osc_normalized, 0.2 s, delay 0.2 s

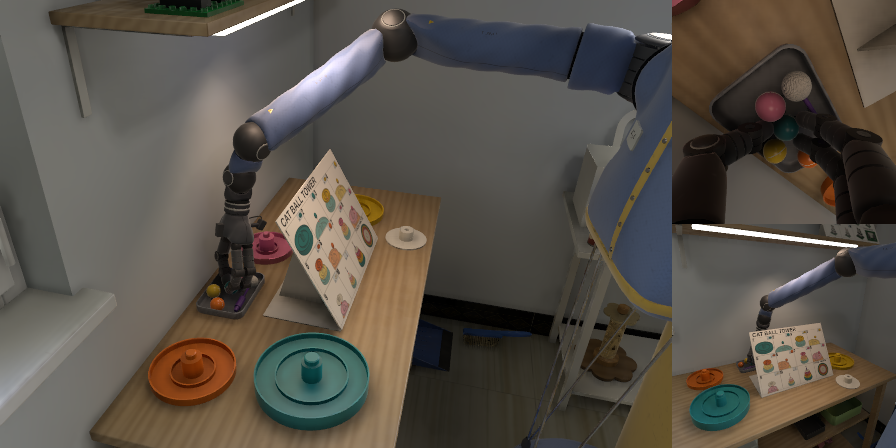R 970 -75 35, 7 26 -96, -71 69 14, 24, tips 0 -24 176, 15 23 178, -15 23 178. Camera 584 960 827, 11 -86 -50, -99 -14 2

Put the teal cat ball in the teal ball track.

[0.024, 0.033, 0.094, -0.009, 0.004, -0.014, 0.88, 0.000, 0.007, -0.001, 0.000, 0.000, 0.000, 0.000, -0.006, 0.000]
